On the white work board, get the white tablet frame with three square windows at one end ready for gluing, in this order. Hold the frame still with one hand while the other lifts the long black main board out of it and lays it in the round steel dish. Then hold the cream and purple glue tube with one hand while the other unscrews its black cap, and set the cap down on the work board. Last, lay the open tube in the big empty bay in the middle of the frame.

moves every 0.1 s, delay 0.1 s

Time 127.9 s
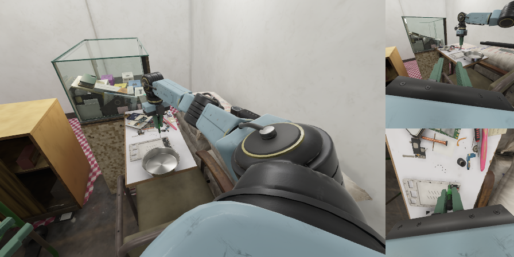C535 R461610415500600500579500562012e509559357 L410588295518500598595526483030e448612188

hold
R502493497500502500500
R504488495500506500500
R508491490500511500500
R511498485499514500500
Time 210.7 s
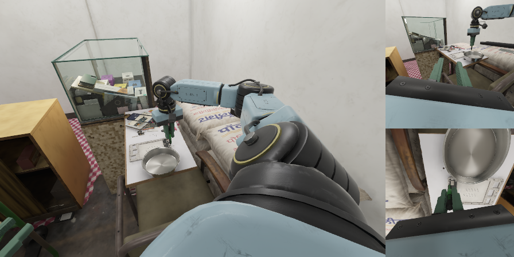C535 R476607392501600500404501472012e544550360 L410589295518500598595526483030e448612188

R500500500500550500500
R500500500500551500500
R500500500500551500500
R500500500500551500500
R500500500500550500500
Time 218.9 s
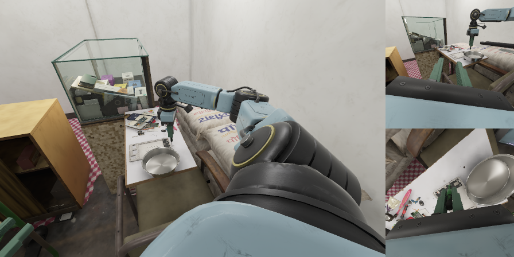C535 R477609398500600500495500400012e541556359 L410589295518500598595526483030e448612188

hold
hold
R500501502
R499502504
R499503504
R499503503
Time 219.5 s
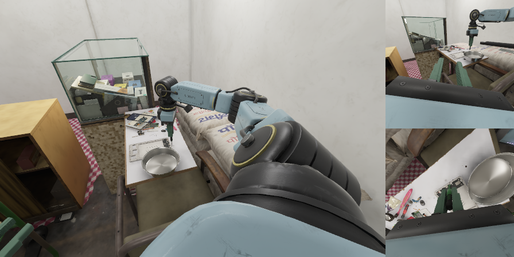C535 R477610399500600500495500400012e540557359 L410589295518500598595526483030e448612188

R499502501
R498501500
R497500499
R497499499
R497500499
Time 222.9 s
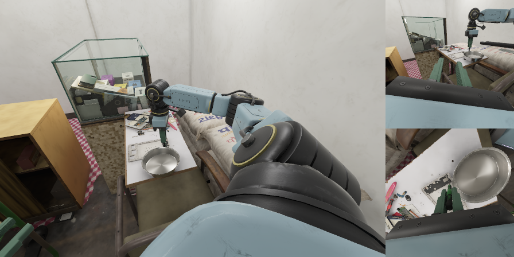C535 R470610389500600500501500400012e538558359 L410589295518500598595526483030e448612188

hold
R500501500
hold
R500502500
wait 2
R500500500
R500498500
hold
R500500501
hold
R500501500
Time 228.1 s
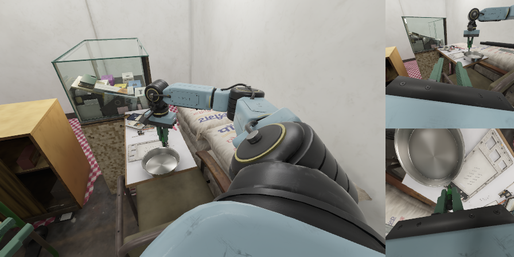C535 R470610390500600500400500506012e538553360 L410589295518500598595526483030e448612188

R501503500500453500500
R500503500500453500500
R500503500500453500500
R500503500500453500500
R500503500500460500500
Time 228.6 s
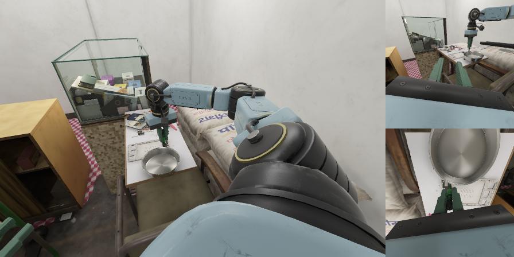C534 R470610390500600500427500432012e539552360 L410589295518500598595526483030e448612188

R500503500500479500500
hold
hold
R500496500500500500500
R500493500
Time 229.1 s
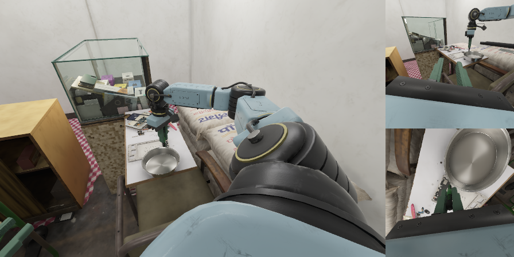C534 R470610390500600500448500414012e539552360 L410589295518500598595526483030e448612188

R500494500
R501497500500504499500
R500499501500523499500
R500500500500543500500
R500500500500552500500
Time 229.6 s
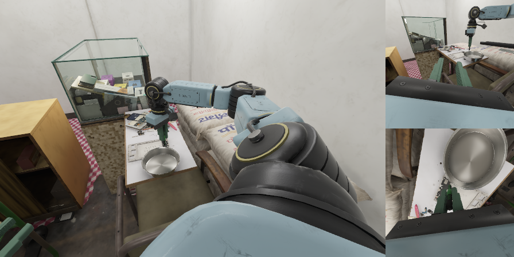C535 R470608390500600500430501429012e539552360 L410589295518500598595526483030e448612188

R500500500500554500500
R500501500500554500500
R500500500500554500500
R500499500500554500500
R500500500499554500500
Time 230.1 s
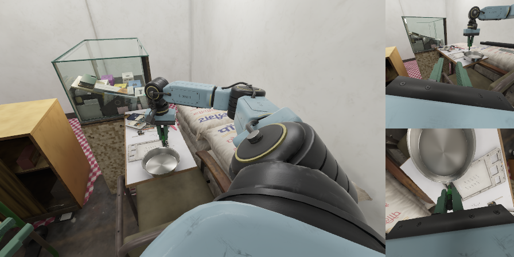C535 R470608390500600500403500523012e539553360 L410589295518500598595526483030e448612188

R500500500499554500500
R500500500500554500500
R500500500500554499500
R500500500500554499500
R500500500500553500500
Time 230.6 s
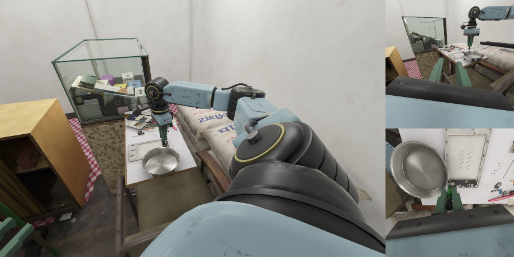C535 R470608390501600499468501595012e538554360 L410589295518500598595526483030e448612188

R500500499500554500500
R500500500500554500500
R500500500500554500500
R500500500500554500500
R500500500500554500500
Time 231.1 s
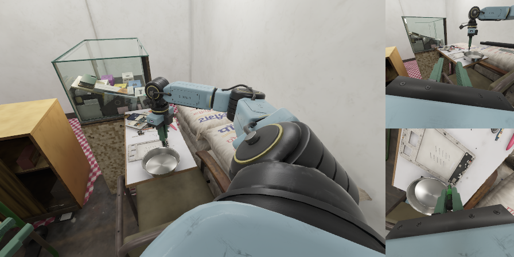C535 R470608389500600500572500570012e539554360 L410589295518500598595526483030e448612188

R500500500499554500500
R500500500499554499500
R500500500500554499500
R500500500500554499500
R500500500500554500500
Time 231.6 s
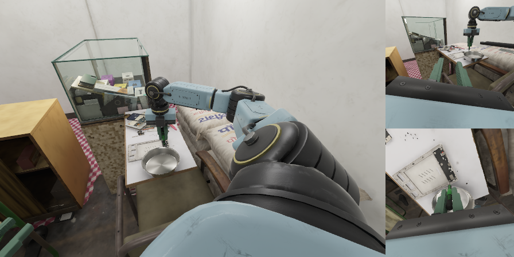C535 R470608389500600500597500476012e538555360 L410589295518500598595526483030e448612188

R500500500500555500500
R500500500500554500500
R500500500499554500500
R500500500499554500500
R500500500500550499500
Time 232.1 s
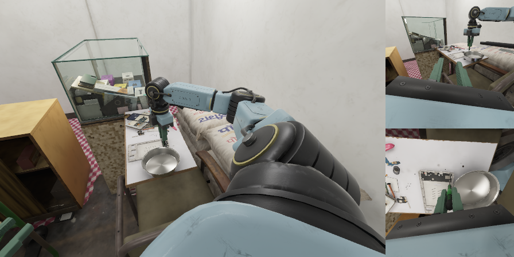C535 R470608389499600500539500408012e539557359 L410589295518500598595526483030e448612188

R500500500500531499500
R500500500500511500500
hold
hold
hold
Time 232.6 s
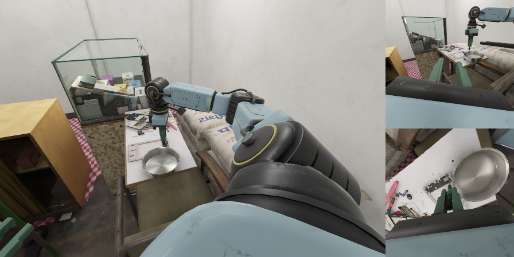C535 R470608389500600500502500400012e538557359 L410589295518500598595526483030e448612188

R500503500
R500505500
hold
R499500500
hold
R500501500
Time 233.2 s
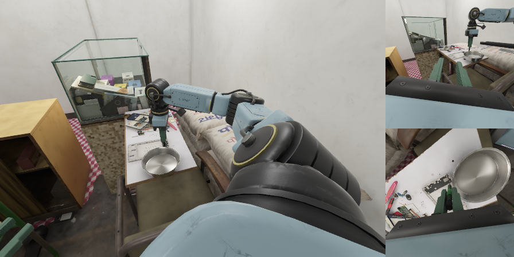C535 R470609390500600500502500400012e538558359 L410589295518500598595526483030e448612188

hold
hold
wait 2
R500501500
hold
hold
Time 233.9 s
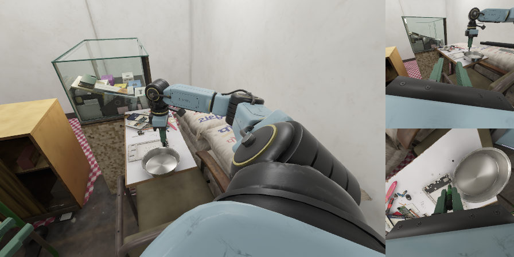C535 R470609390500600500502500400012e538558359 L410589295518500598595526483030e448612188

hold
hold
R500501500
hold
hold
hold
R500501500
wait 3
R500500500
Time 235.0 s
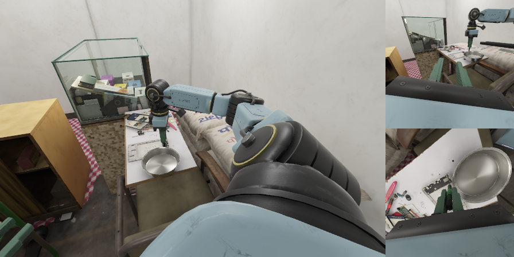C535 R470610390500600500502500400012e538558359 L410589295518500598595526483030e448612188

R500498499
hold
R499500500
hold
R500501500
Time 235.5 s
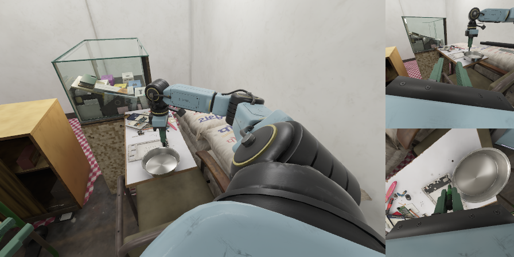C535 R470609389500600500502500400012e538558359 L410589295518500598595526483030e448612188

hold
hold
hold
R500501500
hold
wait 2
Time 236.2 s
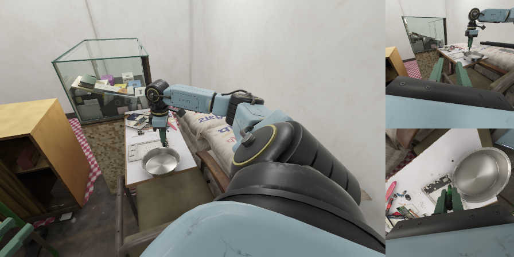C535 R470610389500600500502500400012e538558359 L410589295518500598595526483030e448612188

R500500500
R500498501
hold
R500500500
R500502500
hold
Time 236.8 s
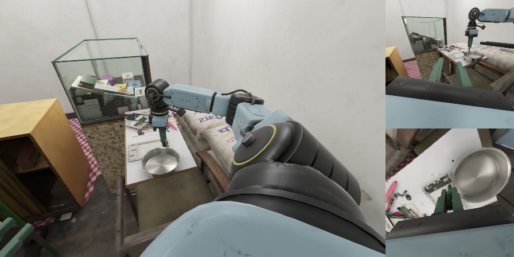C535 R470609389500600500502500400012e538558359 L410589295518500598595526483030e448612188

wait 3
R500501500
hold
hold
R500502500
hold
hold
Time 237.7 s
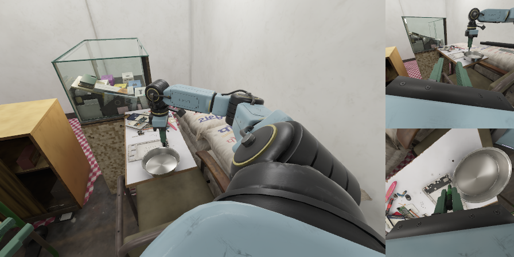C534 R470610390500600500502500400012e538558359 L410589295518500598595526483030e448612188

R500500500
R500498499
hold
R500500500
hold
R500502500
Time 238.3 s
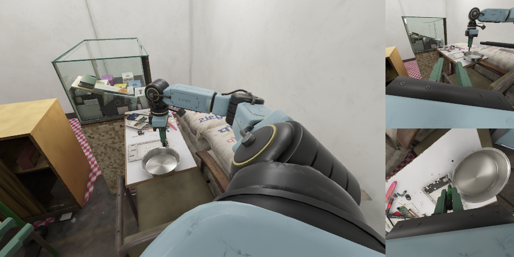C535 R470609389500600500502500400012e538558359 L410589295518500598595526483030e448612188

R500501500
hold
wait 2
R500501500
hold
hold
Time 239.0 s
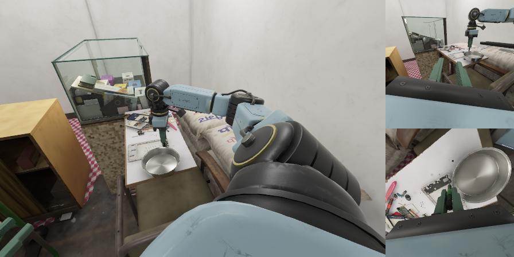C535 R470610389500600500502500400012e538558359 L410589295518500598595526483030e448612188

R500500500
R500498500
hold
R500500501
hold
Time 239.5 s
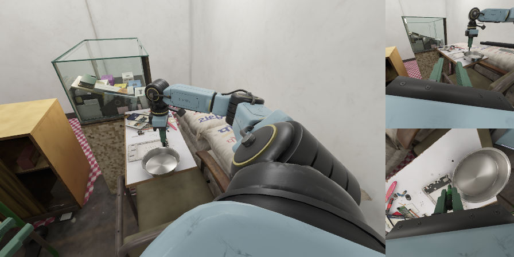C535 R470609389500600500502500400012e538558359 L410589295518500598595526483030e448612188

R500501500
hold
hold
hold
R500501500
hold
